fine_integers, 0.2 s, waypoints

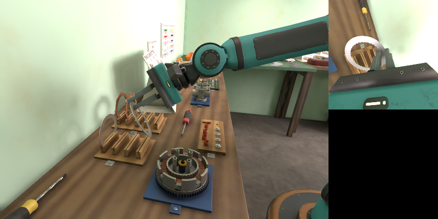R 782 313 180, 77 40 -49, 53 0 85, 12. Camera 532 744 371, 32 -86 -39, -93 -36 1
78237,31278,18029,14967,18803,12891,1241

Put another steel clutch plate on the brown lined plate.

75046,32829,17073,17116,21315,10265,34
